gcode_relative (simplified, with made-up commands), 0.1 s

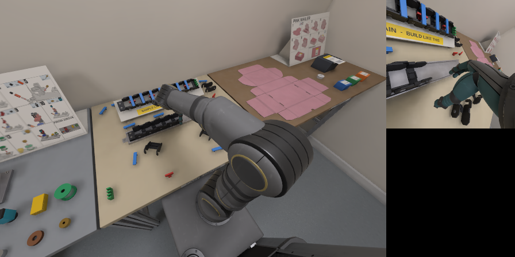R 401 -45 920, 0 1 -100, 51 -86 -1, 70, tips 12 -2 105, 18 80 105, 3 81 105. Base. Head -27 52. Camera 6 124 1375, 55 -29 -78, -46 -89 0

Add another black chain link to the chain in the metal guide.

G91 G1 X-7.0 Y-6.9 Z-0.3 A-0.1 B-0.1 C-7.5 S69.8
